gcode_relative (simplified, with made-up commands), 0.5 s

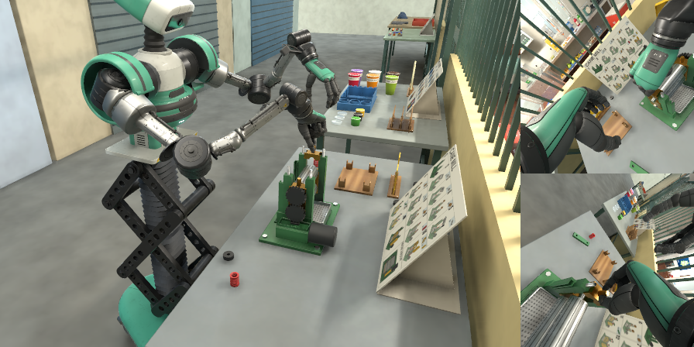R 521 82 227, 31 0 -95, -3 100 -1, 1, tips 17 35 124, 17 58 125, 7 45 63, -10 43 56, -22 42 51. L 500 220 335, 0 -1 -100, -94 34 0, 62, tips 15 -8 124, 21 -85 126, 4 -86 125, -13 -86 121, -27 -88 109. Base. Camera 777 -1057 706, -32 84 -44, 93 36 -1

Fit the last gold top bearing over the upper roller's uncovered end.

T1 G91 G1 X-0.2 Y-0.7 Z-14.2 A0.2 B-0.1 C-0.1 S0.3
T2 G91 G1 X0.0 Y0.0 Z0.0 A0.0 B0.0 C0.0 S62.0
